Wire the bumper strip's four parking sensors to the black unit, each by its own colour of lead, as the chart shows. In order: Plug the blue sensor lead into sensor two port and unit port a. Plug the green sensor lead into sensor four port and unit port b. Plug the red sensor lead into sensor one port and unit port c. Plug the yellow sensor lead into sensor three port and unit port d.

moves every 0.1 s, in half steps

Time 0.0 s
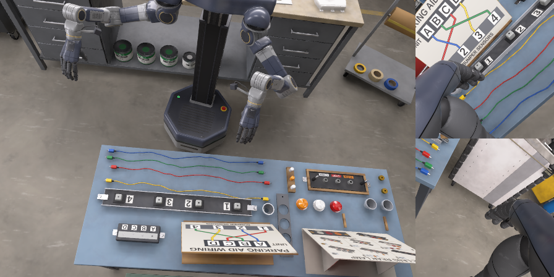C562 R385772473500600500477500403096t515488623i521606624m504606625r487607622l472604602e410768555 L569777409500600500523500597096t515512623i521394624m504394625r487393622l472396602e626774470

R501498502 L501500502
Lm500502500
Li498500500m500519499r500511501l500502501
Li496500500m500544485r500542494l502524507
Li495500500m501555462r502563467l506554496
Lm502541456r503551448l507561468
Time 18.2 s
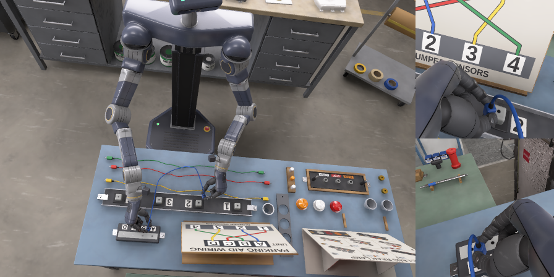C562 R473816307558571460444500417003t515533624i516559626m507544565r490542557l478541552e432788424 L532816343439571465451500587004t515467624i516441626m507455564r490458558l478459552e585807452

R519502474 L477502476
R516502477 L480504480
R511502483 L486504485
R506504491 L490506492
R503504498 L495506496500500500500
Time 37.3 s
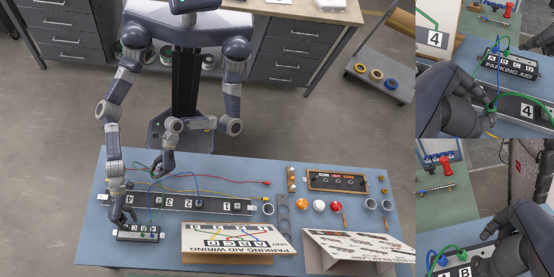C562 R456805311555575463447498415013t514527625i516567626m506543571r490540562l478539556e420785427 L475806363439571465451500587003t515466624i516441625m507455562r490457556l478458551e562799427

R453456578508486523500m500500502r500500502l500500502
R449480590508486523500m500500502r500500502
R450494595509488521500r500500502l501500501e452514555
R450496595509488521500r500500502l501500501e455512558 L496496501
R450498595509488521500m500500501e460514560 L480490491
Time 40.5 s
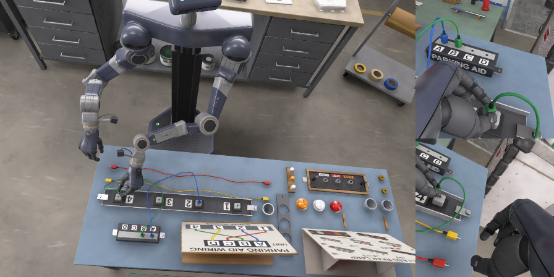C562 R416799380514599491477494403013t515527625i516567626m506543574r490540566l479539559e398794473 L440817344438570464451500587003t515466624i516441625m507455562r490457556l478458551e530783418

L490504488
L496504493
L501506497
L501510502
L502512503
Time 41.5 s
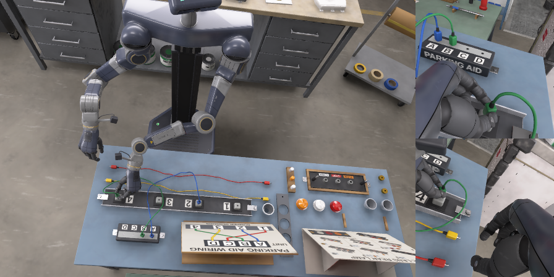C562 R416799380514599491477494403013t515527625i516567626m506543574r490540566l479539559e398794473 L438820342437569464451501587003t516466624i516441625m507455562r490457556l478458551e527782419

L505516504500500500500t503470486i506528486
L505518504t502470486i504529486
L506518501i503530485r500500499l501500500
L505522504
R500500500 L505526504m500500499
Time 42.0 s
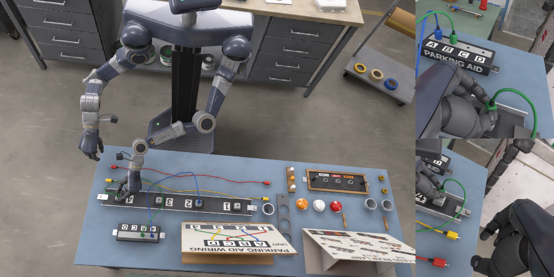C562 R416799380514599491477494403013t515527625i516567626m506543574r490540566l479539559e398794473 L439821342437568463451501587001t517464623i516441625m507455563r490457556l478458551e528783419

L505528504
Lt501472487i505531484
hold
hold
hold
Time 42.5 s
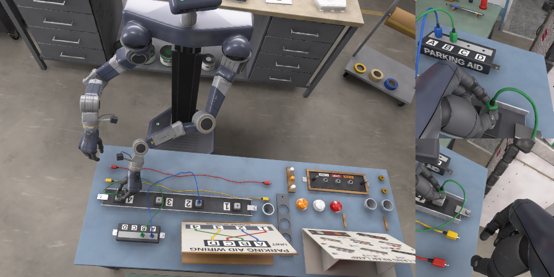C562 R416799380514599491477494403013t515527625i516567626m506543574r490540566l479539559e398794473 L439822343437568463451501587001t519464623i517441625m507455562r490457556l478458551e528783419

L504510502
L501502502
L500496500
L500494500e497488495
L500494500
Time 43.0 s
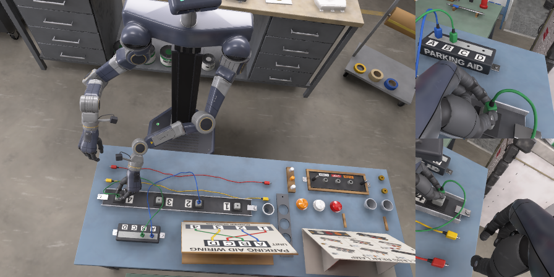C562 R416799379514599491477494403013t515527625i516567626m506543574r490540566l479539559e398794473 L438822342437569464451501587001t517464623i517441625m507455562r490457556l478458551e527782419

L501494502
hold
hold
L501498502t502478491i504524490
L501500502t501492498i501509498
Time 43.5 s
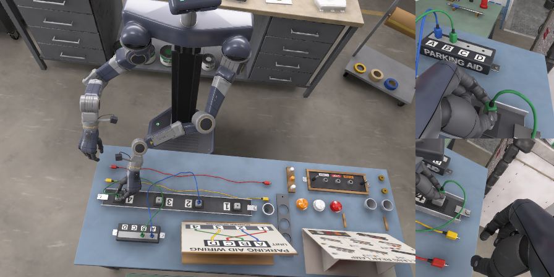C562 R416799379514599491477494403013t515527625i516567626m506543574r490540566l479539559e398793473 L438822342437569464451501587001t516464623i516441625m507455562r490457556l478458551e527782419

Lt500501500i500499500
L504500502t501502500i501498500
L514486507t500503499i500497499
R503500501 L529466515501502497500t500504500i500496500
R508504502502498506500 L542442520502504492500t499505500i499495500m500502503r500502504l500501501
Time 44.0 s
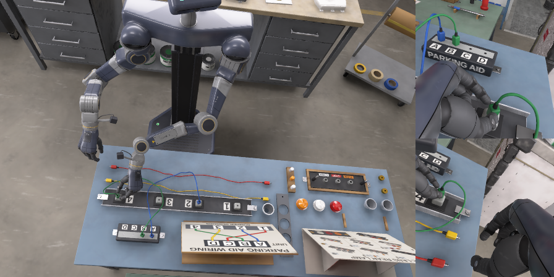C562 R416800379514599491477494403013t515527625i516567626m506543574r490540566l479539559e398793473 L441818344438570464451501587007t517468623i516437625m507455562r490457556l478458551e531783418

R514510503504498517500 L551426524505504485500t499504501m500501507r500501504l500502505
R517518501505498526500 L562420522505506478500i500499500m500500508r500502507l500501504e542488477
R519524500505496530500 L570424519507508474500m500500507l500501503e545480473
R522528500506494534500 L585450516506508472500i500501500m500500505r500500503l500500502e552488481
R524530501507494536500 L598474515506508472500t499500500m500500502r500500502e562500488
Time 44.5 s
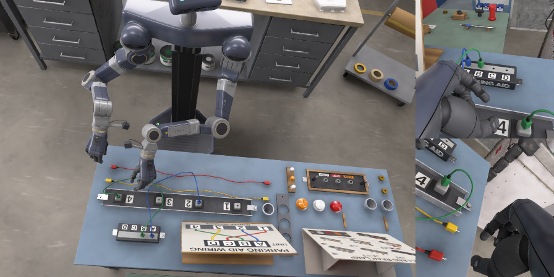C562 R419805379491599496482494402013t515527625i516567626m506543574r490540566l479539559e397792469 L459800349451582471457506590012t516472624i516434626m507457572r490459563l478460556e545782413

R526530500508494538500 L605490515507508474500m499500502r500500502l500500502e567508497
R524530501508494538500 L607496514507508474500e567508500
R523530499507496536500 L607496514507508474500r500500502l500500502e566504502
R522532500507496536500 L605498515509508473500l501500501e564504506
R522532500507494536500 L605500515509508473500l501500501e563502509
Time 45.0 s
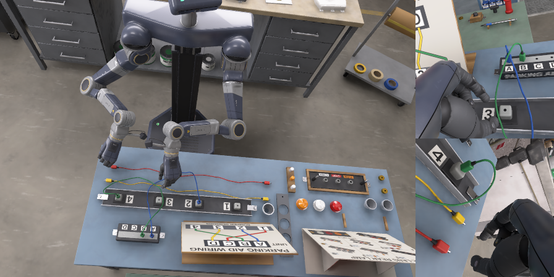C562 R424814379457590502488496401013t515527625i516567626m506543574r490540566l479539559e398791460 L488799352470593479465510593012t515472624i516434626m506457574r490459566l478460559e563784413

R523532502507494536500 L607500514506506472500e565500512
R523530502506496534500 L607498514506506472500l500501501e565498515
R520528501506496532500 L604498513507508474500e564496518
R516522502505496526500 L604498513507508474500e564496521
R510514501504498517500 L604498513507506474500e562494522
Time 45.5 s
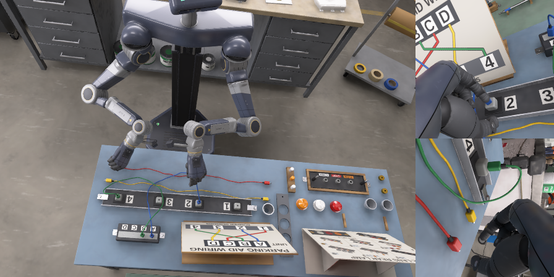C562 R428821379434575504493499400013t515527625i516567626m506543574r490540566l479539559e402789450 L514799355490598484474513596012t515472624i516434626m506457574r490459566l479461560e581784418

R506506501501498509500 L602498514507506474500e561494524
L602498514505508475500e560492530
R501500502500500500500 L602500514507508474500e561492534
L602500514507506474500e557490537
L602500514505506475500e557488539
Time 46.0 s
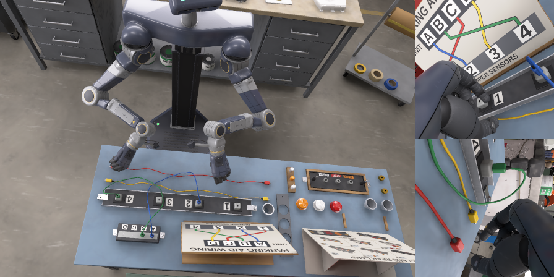C562 R429822379429570504494500400013t515527625i516567626m506543574r490540566l479539559e403789448 L544799359514599490484512598012t515472624i516434626m506457574r490459566l478461560e598782427

R499498503 L602500514505506475500e556486542
L602498514507508474500
L602498514507508474500
L602500514505506475500e546484551
L602502514505506475500e545480554
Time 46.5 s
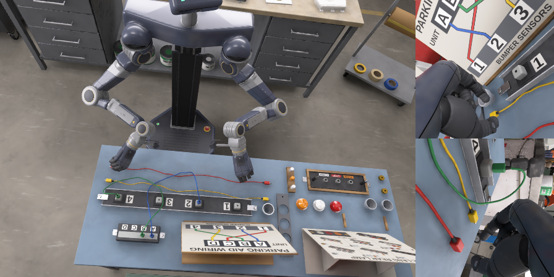C562 R429822379429571504494500400013t515527625i516567626m506543574r490540566l479539559e403789449 L576799363538592494494510599012t515472624i516434626m506457574r490459566l478461560e612778440

L602506514507508474500e541482555
L600514514507508474500e534486556
L590536513506508472500e524496556
L577560512505508471500e514504551
L557576511507506474500
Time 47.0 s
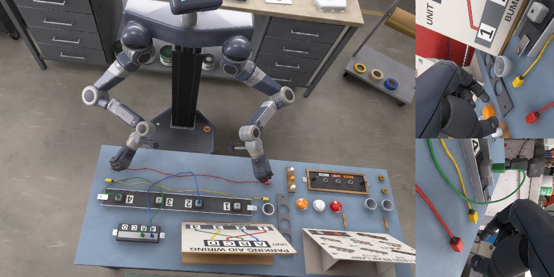C562 R429822379429570504494500400013t515527625i516567626m506543574r490540566l479539559e403789449 L602807366560580495503504600012t515472624i516434626m506457574r490459566l478461560e621776455

L537580509505506478500
L520566506503506483500
L512546504502504489500
L507522503
L501506502499500498500
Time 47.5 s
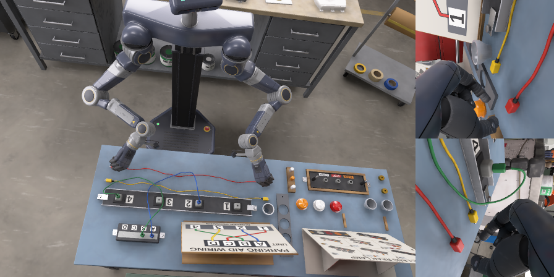C562 R429822379429570504494500400013t515527625i516567626m506543574r490540566l479539559e403789449 L609822367570571495507500600012t515472624i516434626m506457574r490459566l478461560e619780460

L499498503
hold
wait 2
R498500501 L498498501
R497502502
L498498501
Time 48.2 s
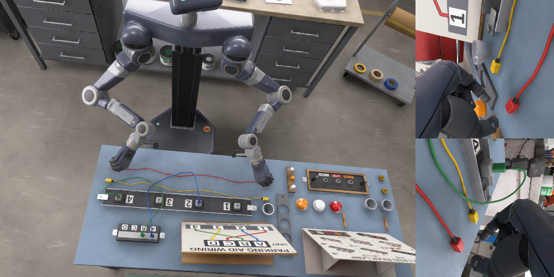C562 R428822379429570504494500400013t515527625i516567626m506543574r490540566l479539559e403789449 L609822367570571495507500600012t515472624i516434626m506457574r490459566l478461560e619780460

hold
hold
R498512501 L499512503
R498526501 L498526504e496506498
R498534501 L498534504
R499534503e502504503 L498532501
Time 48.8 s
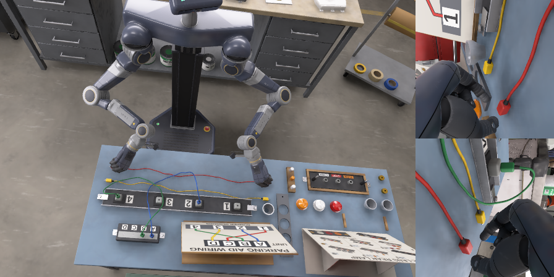C562 R428827379429570504494500400013t515527625i516567626m506543574r490540566l479539559e403791450 L608827367570571495507500600012t515472624i516434626m506457574r490459566l478461560e618782460

R499528503 L499528503
R498522501 L499522503
R499512503 L499512503
R499504503
hold
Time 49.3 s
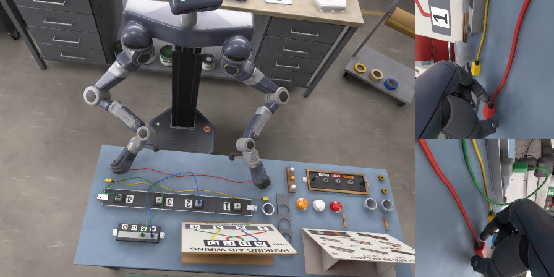C562 R428832379429570504494500400013t515527625i516567626m506543574r490540566l479539559e404791451 L608832367570571495507500600012t515472624i516434626m506457574r490459566l478461560e617784461

hold
Rt501507500i500494500 Lt500495500i500506500
hold
Rt500507500i500493500 Lt500495500i500507500
Rt500506499i500493499 Lt500496500i501507500
Ri501493499 Lt500496500
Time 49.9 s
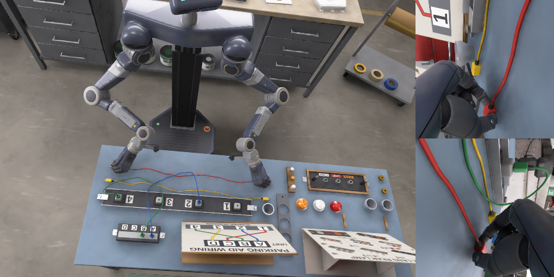C562 R428832379429570504494500400003t515534625i515561626m506543574r490540566l479539559e404791451 L608832367570571495507500600004t515468625i516440627m506457574r490459566l478461560e617784461

Rt501506498i501494498m500500499 Lt500496499i501506498r500500499
Rt501509497i502490497m500500497r500500497l501501498 Lt501490496i502511495m501500498r500500497l501499498
Rt501508497i501492497 Lt501485495i502515494m501500497
R498486501499500496500t501507498m500500497r500500497l501500497 L500490500499500503500t502487496i502511496r500500497l501500497
R500464500498502489500m500500497r500500497l500500498 L500472500498498511500t501492498i501507498m500500497r500500497l500500497
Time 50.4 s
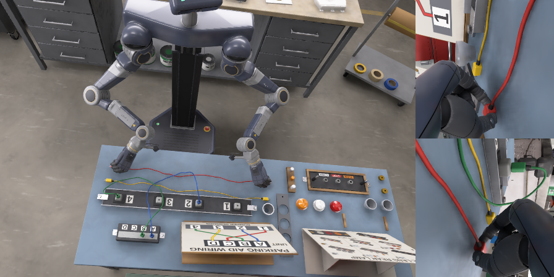C562 R428830379431572504494500400002t515534624i516560626m506544571r490540563l479539557e403791451 L608831367569572495507500600003t515467624i516442626m507457571r490459563l479461557e617784461

R498440497494506483500i501493498m500500497r500500497l500500498 L500452500496494519500t501494498i501506498m500500497
R500422493491508475500 L497440499493492526500m500500497r500500497l500500498
R500412488490508471500t501508498m500500497r500501498l500501498e491486494 L496434498492490532500m500500497r500500497l500499498e512482504
R501412483488510467500e493484486 L496436493493490533500i501506498m500500497e512482500
R503418479488510467500e500486481 L493438493491490534500e508486497
